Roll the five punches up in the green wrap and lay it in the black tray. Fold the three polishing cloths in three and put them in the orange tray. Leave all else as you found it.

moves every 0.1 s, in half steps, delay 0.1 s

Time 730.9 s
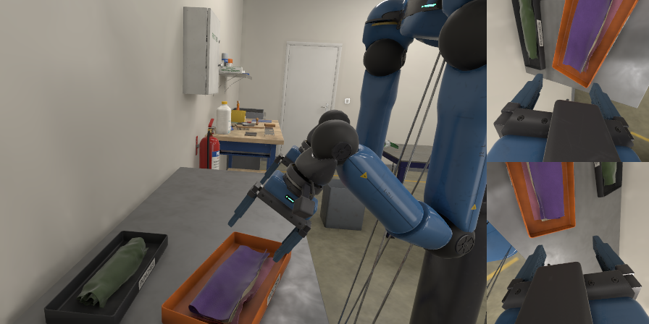C515 R524574447449585514418447522094e598568489 L506574383449585514582553478094e600568390

hold
hold
hold
hold
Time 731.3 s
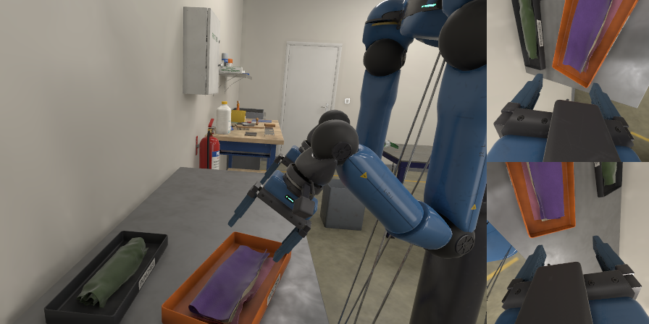C515 R524574447449585514418447522094e598568489 L506574383449585514582552478094e600568390

done
